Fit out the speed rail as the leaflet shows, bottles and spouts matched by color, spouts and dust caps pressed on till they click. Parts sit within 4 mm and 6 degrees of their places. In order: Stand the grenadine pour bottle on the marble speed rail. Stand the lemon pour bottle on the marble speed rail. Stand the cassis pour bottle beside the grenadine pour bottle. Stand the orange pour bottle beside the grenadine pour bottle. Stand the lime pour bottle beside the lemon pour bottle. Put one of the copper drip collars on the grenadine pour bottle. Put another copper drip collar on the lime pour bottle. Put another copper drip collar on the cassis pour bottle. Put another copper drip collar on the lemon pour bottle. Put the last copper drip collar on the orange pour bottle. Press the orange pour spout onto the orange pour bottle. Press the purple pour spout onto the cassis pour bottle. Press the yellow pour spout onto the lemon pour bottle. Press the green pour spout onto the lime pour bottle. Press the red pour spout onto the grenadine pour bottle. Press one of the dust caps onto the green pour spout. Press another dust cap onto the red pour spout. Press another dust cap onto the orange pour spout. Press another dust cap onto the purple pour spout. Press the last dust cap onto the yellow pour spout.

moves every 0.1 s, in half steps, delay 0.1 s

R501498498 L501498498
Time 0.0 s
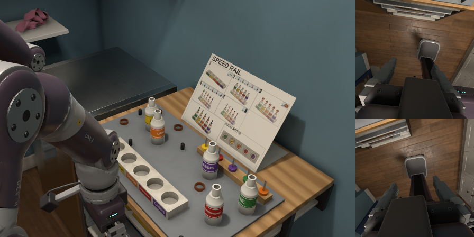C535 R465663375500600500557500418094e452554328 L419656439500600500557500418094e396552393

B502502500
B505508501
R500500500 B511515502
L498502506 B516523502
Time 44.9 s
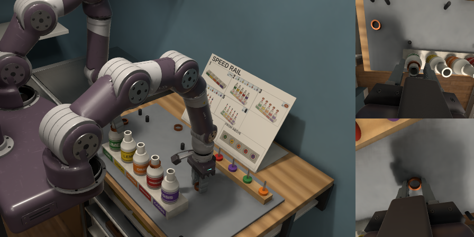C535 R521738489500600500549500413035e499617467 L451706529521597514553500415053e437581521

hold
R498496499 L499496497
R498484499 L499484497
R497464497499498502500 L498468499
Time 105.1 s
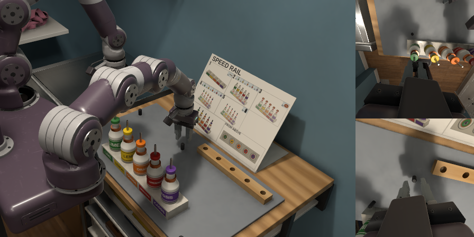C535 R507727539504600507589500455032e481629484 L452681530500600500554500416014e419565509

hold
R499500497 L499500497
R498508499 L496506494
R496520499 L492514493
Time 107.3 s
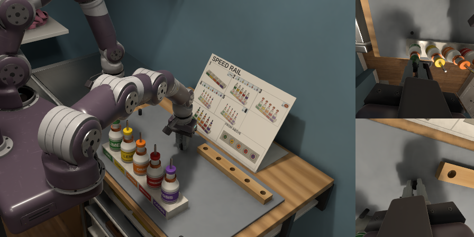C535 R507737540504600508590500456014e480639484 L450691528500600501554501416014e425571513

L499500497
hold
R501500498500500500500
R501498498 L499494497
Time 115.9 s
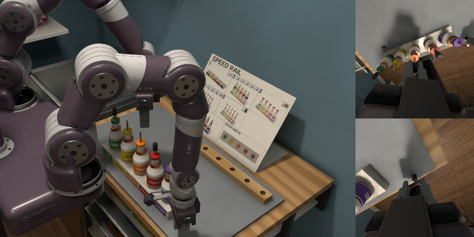C535 R505727432500600500528500404032e500600430 L477681498501600500511500401014e433569494

hold
hold
R500510500 L491506497
R502522501500498500500 L485512495
R500532500 L486516497
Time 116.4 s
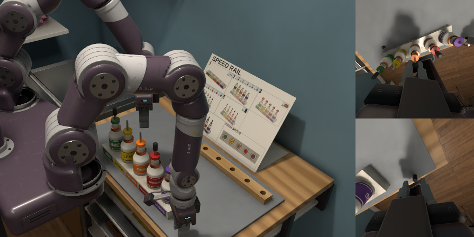C535 R505728433500600500528500404032e500601430 L476681498500600500511500401014e433570493

R500536500 L488514498
R498530499 L490512499
R497518501500500500468 L494512500
R497508501 L496512501
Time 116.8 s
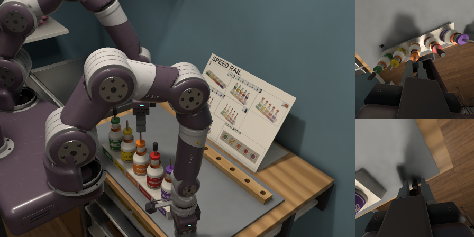C535 R506736433500600500528500404032e503608431 L474685497501600500511500401014e434571493

L496514499
L496516499
L497518501
L497518501
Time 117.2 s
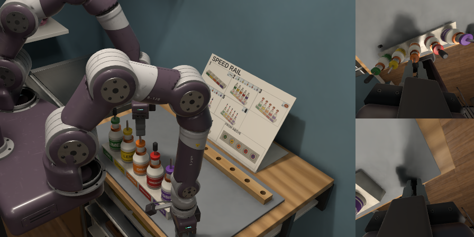C535 R506737433500600500528500404014e503609431 L474688497500600500511500401014e436573493

L497516501
L498514499
L494514498
L494512500
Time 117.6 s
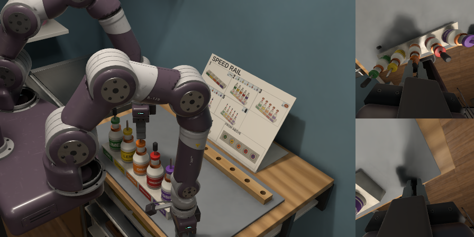C535 R506737433500600500529500404014e503609431 L474691497501600500511500401014e438575494

hold
hold
L494506500
L494502500499500502518
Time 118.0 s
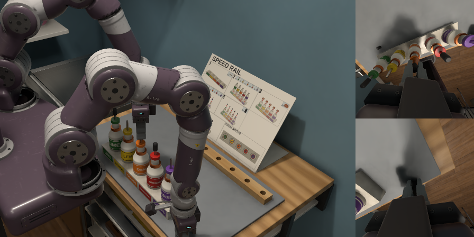C535 R506737433500600500528500404014e503609431 L474691497501600500511500401014e438575494

hold
hold
R498498499 L498498499
R498496499 L498494499
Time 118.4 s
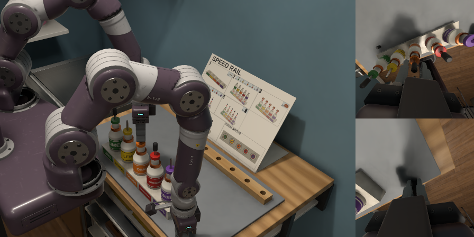C535 R506737433500600500528500404014e503609431 L474692497500600500511500401032e438575494

R496482501 L497480501
R496464501 L495464502
R497434503500498500500 L491452514499494502500
R495412507500496500500 L487452531500486506500
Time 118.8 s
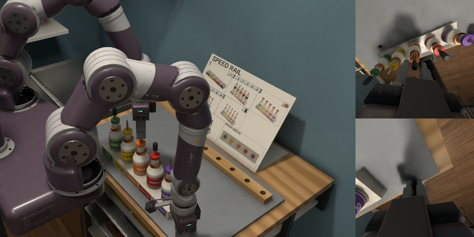C535 R506733433500600500529500404014e502605431 L474688497500600500511500401032e436573494

R493402521500492500500e476408513 L481476553499476508500e488490510
R490404533499486502500 L480504567497470509500
R491422537499484502500 L482522562497472509500
R491440537499484502500 L482526549499476508500
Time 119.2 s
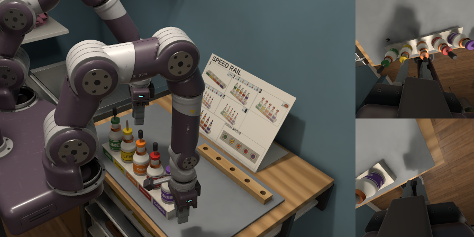C535 R505713437501600500535500406014e495586433 L471683507495600498527499404032e433571499

R490448535499486502500 L484526543499480508500
R491454531500486500500 L485526537497482508500
R491464526500488500500 L487522529498484506500
R491470526502490501500 L489520526499486504500
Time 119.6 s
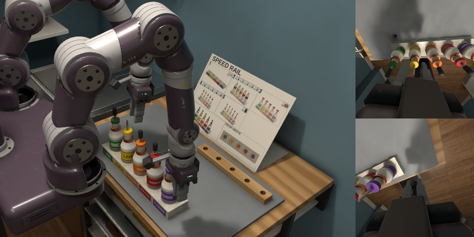C535 R504701444501600500545500411014e487576435 L468689517489599494542499409032e436576507

R492470527502490501500 L491520524499488504500
R493470525499490502500 L489520524499488504500
R492468529499488502500 L491524526498486506500
R489452547502482501500 L486542540495478509500
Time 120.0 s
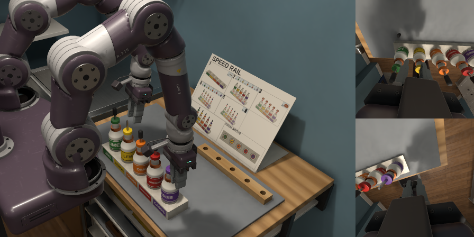C535 R502695450500600500551500414014e482572437 L466693523486599491551500414032e438580512

R485440567502474501500 L480562556492470510500
R482442574500474500500 L477576564492468512500
R484456569499478502500 L478582560490470511500
R489480547501484503500 L484584550492474510500
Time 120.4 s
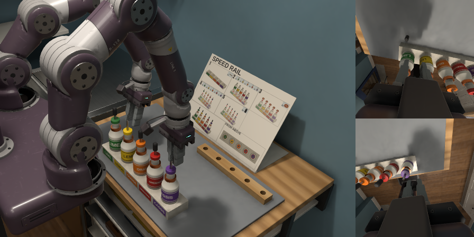C535 R500684463501600500565499424014e473566439 L463706534481597482567500426032e442593524

R494500523502490501500 L487580538495480507500
R497504508 L491560520497488503500
L495536507
L499516502501498498500
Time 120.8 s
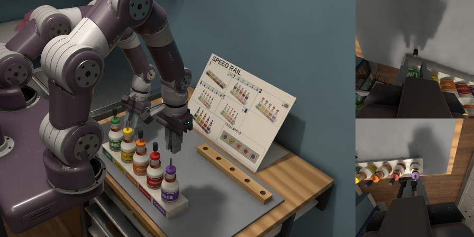C535 R498682470500600500571500430014e471566442 L460723543478594473578500437032e443611535

hold
hold
R500500500
hold
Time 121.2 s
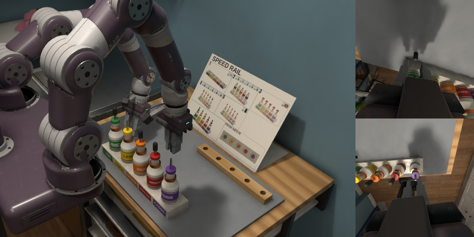C535 R498682470500600500571500430014e471566442 L460725543479594473578499438032e443613536

L499498497
L499498496
R499498497
hold
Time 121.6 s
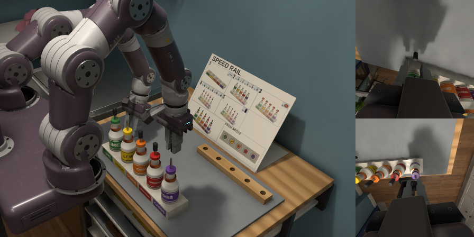C535 R498682470500600500571500430014e472566442 L461725543479594473578500438032e443613536

hold
R497506497 L502510501
R494514494 L504522501
R493516491 L502532501
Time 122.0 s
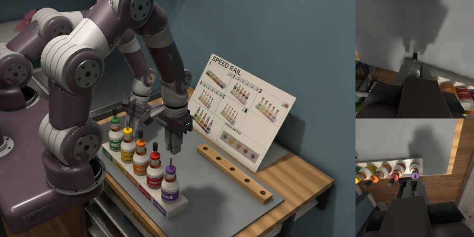C535 R498683469500600500571500430014e472566442 L461727543479594473578500438032e444614536

R494514492 L500538500502498501500
R496512494 L498530499
R495512496 L498518499500500500468
R496512499 L498508499
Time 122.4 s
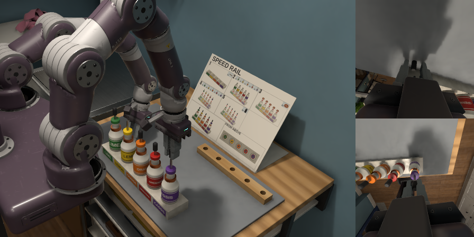C535 R497687468500600500571500430014e473568443 L461734544479594473579500438032e445621536

R498512499
R498516499
R499518497
R499518497
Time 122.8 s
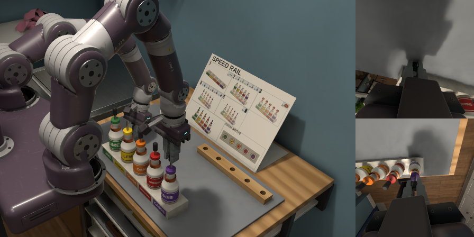C535 R497690468500600500571500430014e475570445 L461734544479594473579500438014e445622537

R499516497
R500514500
R498512499
R498512499
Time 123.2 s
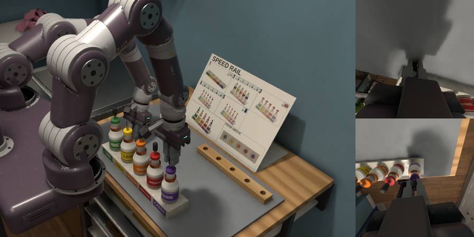C535 R497693468500600500571500430014e476572446 L461734544479594473579500438014e445622537

hold
hold
R499512497
hold
hold
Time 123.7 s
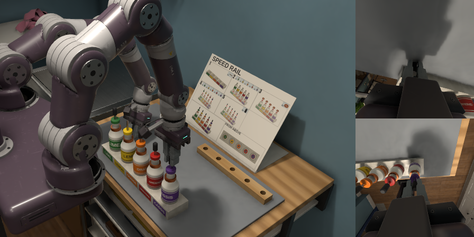C535 R497693468500600500571500430014e477572446 L461735544479594473579500438014e445622537

hold
L500498500
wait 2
R499506497
R499502497500500500518
R499500497
hold
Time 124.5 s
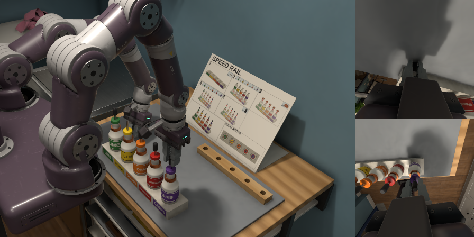C535 R497693468500600500571500429031e476572446 L461735544479594473579500438014e445622537

hold
R496496499 L499496497
R496484499 L499482497
R499468497 L499464497500498500500
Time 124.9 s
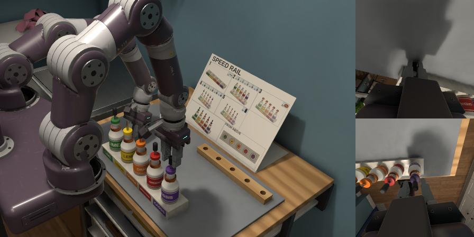C535 R497693468500600500571500429032e476572446 L461734544479594473579500438014e445622537

R501442490500504500500 L499436491500492500500
R506424479500508500500 L500412481500486500500
R517422459500514500500 L501400468500482500500
R523430440499522502540 L502398458499478502500
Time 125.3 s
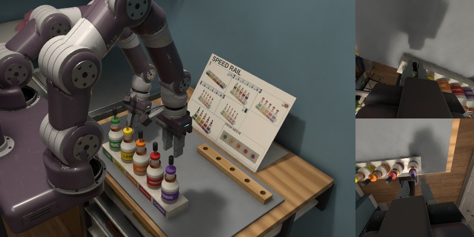C535 R498679466501600501568500427032e471564439 L462719541482594472583500444014e443609535

R530450428499530502540 L503402450497478501500
R536470424498532499540 L504406446497480501500
R534486429498530499522 L504408442497482501500
R527494437497528501500 L503412439497484501500
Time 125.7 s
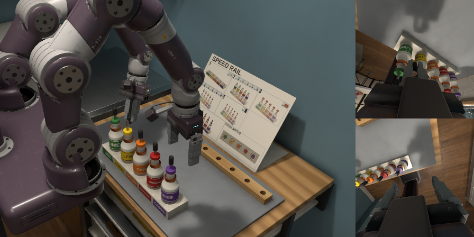C535 R506670451500600501551501414094e467559428 L462698531486594470591500458014e438590527

R518498455497520501500 L503420439
R510500472498512499500 L501430443497496501500
R503500486 L500450460
R499500496 L499470474
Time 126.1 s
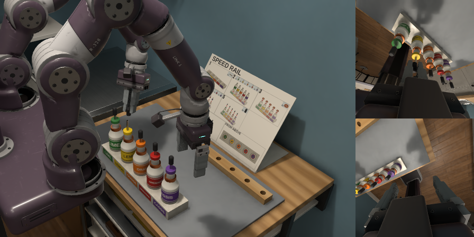C535 R510670442499600501539501408094e468558424 L463682518488594469593500464014e432575516

L498486489500502500500
R497498501498500499500 L499494497500502500500
R498498499 L498498499
hold
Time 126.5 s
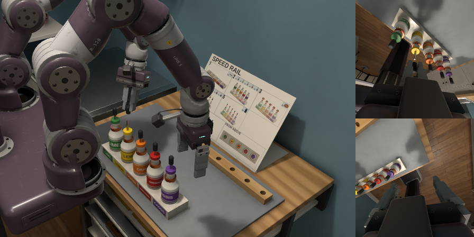C535 R510670442500600500539500408094e468558424 L463679516487594468593500463014e431573513

hold
hold
R496500499
R496500501 L496500499
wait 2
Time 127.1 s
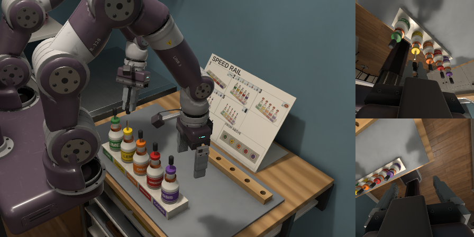C535 R510670442500600500539500408094e468559424 L463679516487594468593500463014e431573513

hold
L498506495
L496514492
L497518490
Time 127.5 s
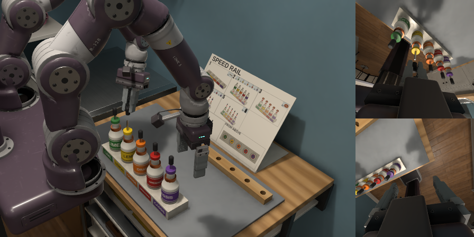C535 R510670442500600500539500408094e468558424 L463681515487594468593500463014e431573513

L497516490
L498512493
R496498499 L497510497
L498512499
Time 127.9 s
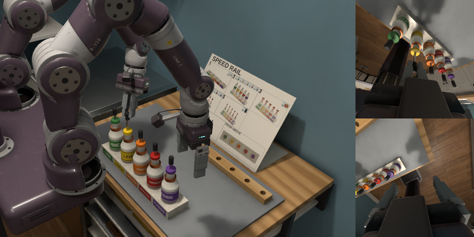C535 R510670442500600500539500408094e468559424 L463684514487594468593500463014e433575513

L497514501
L498516499
L496518499
L496518499
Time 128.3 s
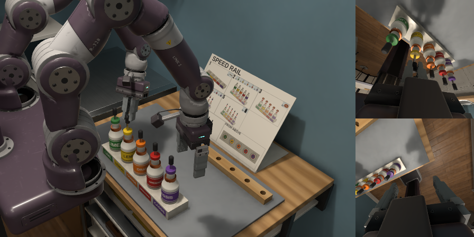C535 R509670442500600500539500408094e468558424 L463688514487594468593500463014e434577514

L496518499
L499514497
L497512497
hold
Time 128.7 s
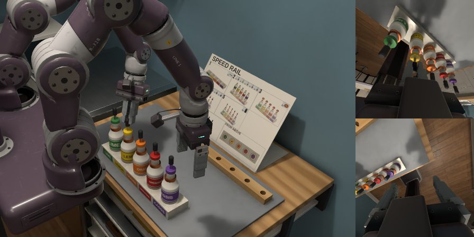C535 R509670442500600500539500408094e468558424 L463690514487594468593500463014e436579515

hold
hold
L498506499
L498502499500500500518
hold
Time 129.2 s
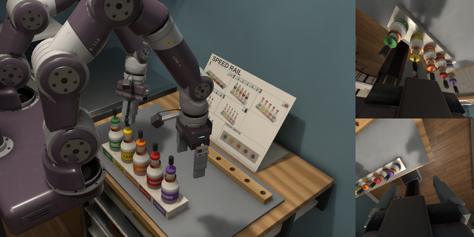C535 R509670442500600500539500408094e468559424 L462690514487594468593500463015e436579515

hold
L498496499
L498494499
L498484499
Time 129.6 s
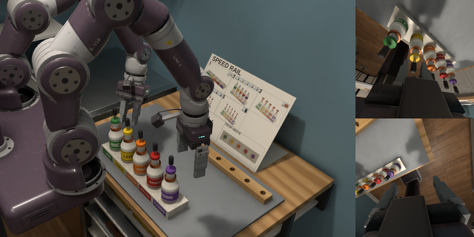C535 R510670442500600500539500408094e468558424 L463690514487594468593500463032e436579515

L497470503503500499500
L488452517505504498500
L477442534508510496500
L465446557513514494500
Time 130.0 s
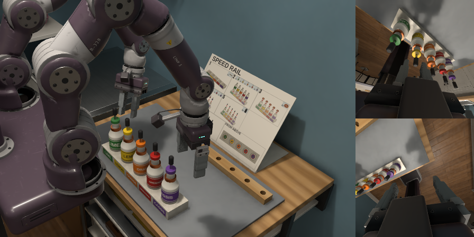C535 R510670442500600500539500408094e468558424 L461683516488595471592500461032e432575514

L455454573518516492540
L449462582520520490540
L448470586520522490540
L449474588520520490523
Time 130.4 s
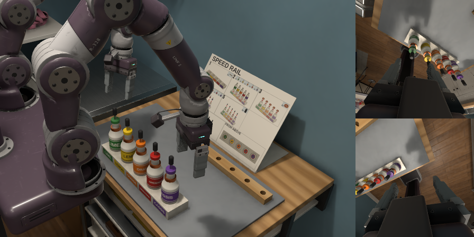C535 R509670442500600500539500408094e468558424 L452673532492599485586499449080e421566514

L449478588519516490500
L453482579515512493500
L457488567513508494500
L470492549510502497500
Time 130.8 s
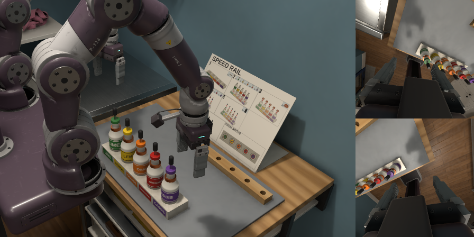C535 R509670442500600500539500408094e468558424 L442669550499600497580499440093e411563516

L479494529
L489496513503500499500
L497498503503500499500
hold
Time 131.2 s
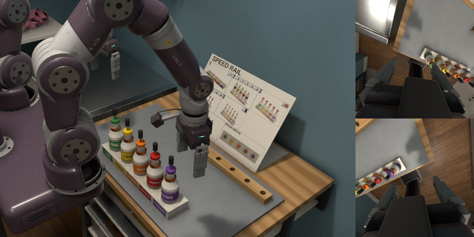C535 R509670443500600500539500408094e468558424 L439668556501600499580499440093e408562518

hold
hold
hold
hold
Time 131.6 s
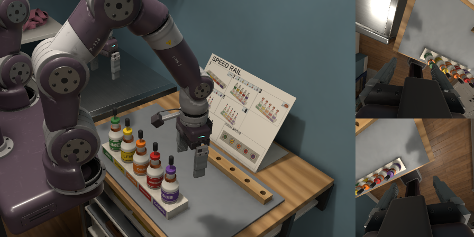C535 R509670442500600500539500408094e468558424 L439668556500600500580500440093e408562518

hold
hold
hold
hold
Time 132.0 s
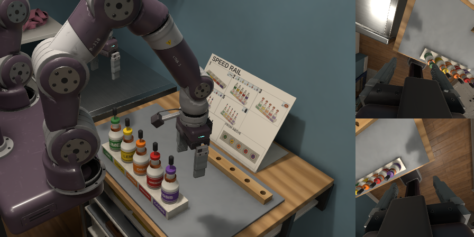C535 R509670442500600500539500408094e468558424 L439668556500600500580500440093e408562518

done
